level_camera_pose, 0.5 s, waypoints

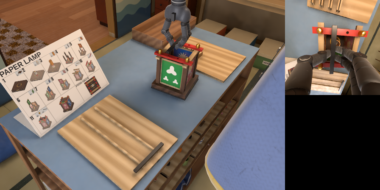R 151 561 962, 3 100 -1, 87 -3 -50, 7, tips 0 -15 175, 15 15 178, -15 15 178. Base. Camera 797, 0 68 74, 100 0 0
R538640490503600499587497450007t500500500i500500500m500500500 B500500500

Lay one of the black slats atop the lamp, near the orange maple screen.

R538642490503600499587497450000t500527486i500477489m500477489
